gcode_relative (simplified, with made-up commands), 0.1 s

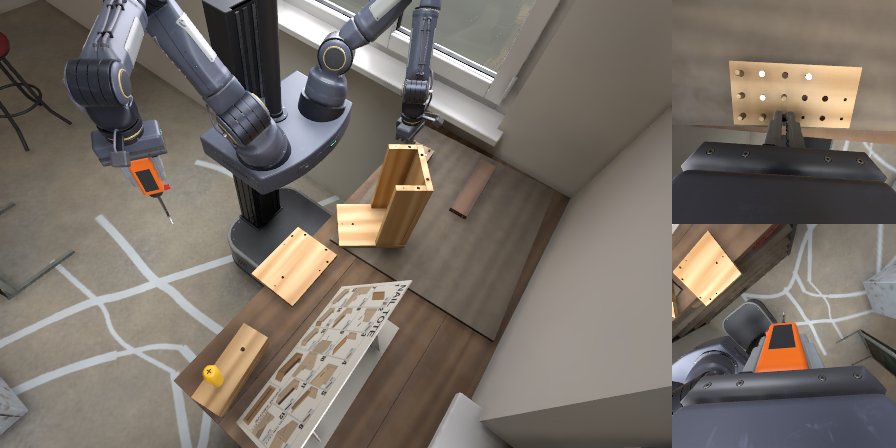R 98 -499 356, 0 0 -100, -50 -86 0, 42. L 376 224 67, 17 0 -98, 2 -100 0, 6. Base. Camera 653 -681 970, -26 47 -84, 79 60 9

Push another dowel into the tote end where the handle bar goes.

T1 G91 G1 X0.0 Y0.0 Z0.0 A0.0 B0.0 C0.0 S32.1
T2 G91 G1 X0.0 Y0.0 Z0.0 A0.0 B0.0 C0.0 S0.0
